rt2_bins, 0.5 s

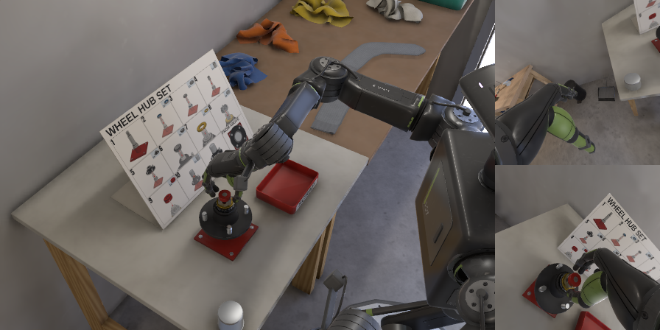R 545 -53 156, 0 -1 -100, 96 -29 0, 40, tips 15 20 124, 24 74 125, 6 74 125, -10 40 66, -21 39 60. L 400 362 224, 0 0 -100, -100 0 0, 96, tips 15 12 123, 21 -106 124, 4 -106 125, -13 -107 122, -28 -104 102. Base. Camera 388 635 989, 10 -68 -72, -99 -15 0

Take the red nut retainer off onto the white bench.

0 128 129 127 128 128 128 176 128 132 128 128 124 128 128 124 128 128 128 128 128 128 128 128 128 128 128 128 128 0 128 128 128 128 128 128 128 128 128 128 128 128 128 128 128 128 128 128
